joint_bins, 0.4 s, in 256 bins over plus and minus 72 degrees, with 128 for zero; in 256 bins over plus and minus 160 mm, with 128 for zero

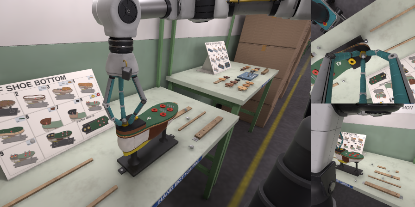R joints 88 1 -96 69 -91 83 -127, 508 162 209, 0 0 -100, 96 27 0, 20, tips 0 -17 199, 14 8 200, -14 8 199. Torso joints 455. Base. Camera 242 495 482, 39 -80 -45, -89 -46 5

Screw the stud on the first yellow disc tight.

128 128 128 128 128 128 86 16 128 131 128 123 126 127 131 126 128 128 128 128 128
